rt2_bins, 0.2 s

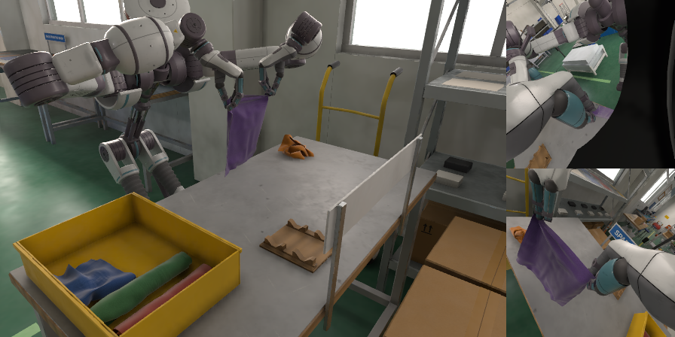R 585 -84 1153, -1 -1 -100, 87 49 -1, 0, tips 18 54 152, 31 64 155, 4 65 157. L 582 155 1154, 0 0 -100, 64 77 -1, 0, tips 19 -51 153, 29 -65 156, 6 -57 152. Base. Camera 1386 -961 1465, -56 71 -42, 78 62 1

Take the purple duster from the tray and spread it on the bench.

0 128 128 128 128 128 128 255 128 128 128 128 128 128 128 128 128 128 128 128 128 128 128 255 128 128 128 128 128 128 128 128 128 128 128 128
